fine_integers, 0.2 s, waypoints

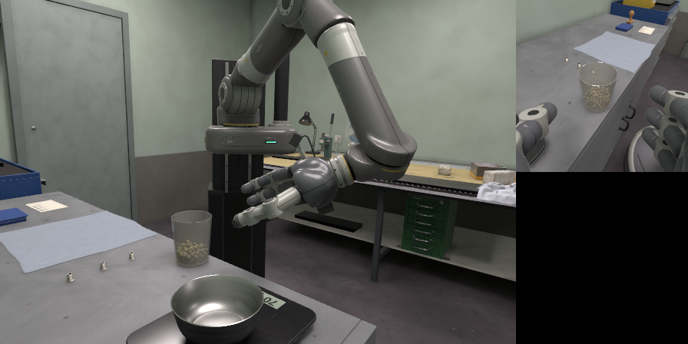R 527 5 1018, -22 -87 -44, -97 24 0, 113, tips 0 -70 176, 30 67 178, 0 67 178, -30 67 178. Camera 1154 -46 1206, -98 10 -18, 10 100 2
52658,493,101849,13080,-16742,8165,11345,0,-6972,17587,3034,6702,17840,0,6702,17840,-3034,6703,17840

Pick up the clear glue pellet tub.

52618,473,100994,13240,-15969,8901,11391,0,-7026,17571,3034,6735,17836,0,6736,17836,-3034,6736,17836
